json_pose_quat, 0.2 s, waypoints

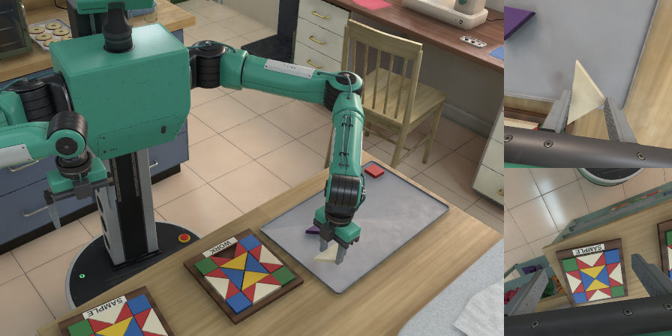R 443 -234 1042, 0 0 -100, 0 100 0, 110. L 662 302 850, 0 0 -100, 98 18 0, 44. Base. Camera 1351 -375 1853, -67 41 -62, 50 86 4
{"right": {"position": [0.443, -0.234, 1.042], "rotation": [0.001, 0.000, -1.000, 0.000], "gripper": 0.110}, "left": {"position": [0.662, 0.302, 0.850], "rotation": [0.000, 0.642, 0.767, -0.001], "gripper": 0.044}, "base": [0.000, 0.000, 0.000]}

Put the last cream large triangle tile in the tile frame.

{"right": {"position": [0.443, -0.233, 1.042]}, "left": {"position": [0.629, 0.259, 0.858], "rotation": [0.000, 0.645, 0.764, -0.002], "gripper": 0.038}}
